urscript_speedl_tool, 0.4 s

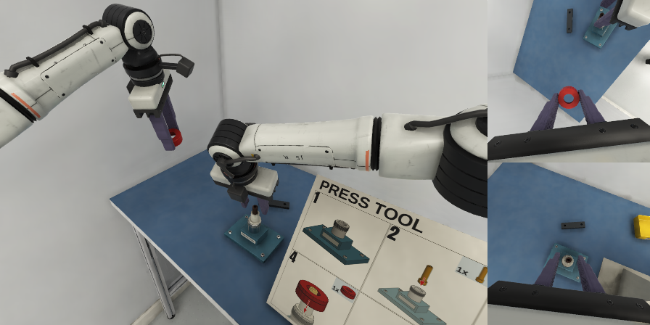R 29 407 430, 19 90 40, 90 0 -43, 44. L -184 265 528, 3 95 32, -1 32 -95, 49. Base. Camera 1392, 0 54 84, 100 0 0

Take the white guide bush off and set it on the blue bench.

speedl(in_tool([-0.029, 0.001, 0.064, 0.00, 0.00, 0.00]), a=5) # right
rq_move(167) # right
speedl(in_tool([0.000, 0.000, 0.000, 0.00, 0.00, 0.00]), a=5) # left
rq_move(178) # left
set_base([0.000, 0.000, 0.000])
